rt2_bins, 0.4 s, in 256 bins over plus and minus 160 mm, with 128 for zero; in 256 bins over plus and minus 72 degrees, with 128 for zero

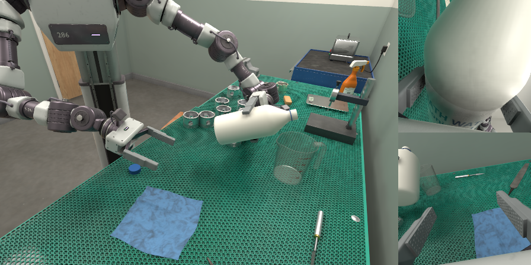R 550 233 924, 48 83 -27, 86 -50 0, 104. L 497 517 946, 74 -66 -13, -15 -35 93, 95. Camera 1033 206 1294, -82 22 -54, 24 97 3

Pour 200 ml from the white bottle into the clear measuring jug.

0 128 128 128 128 128 128 0 128 128 128 127 128 128 41
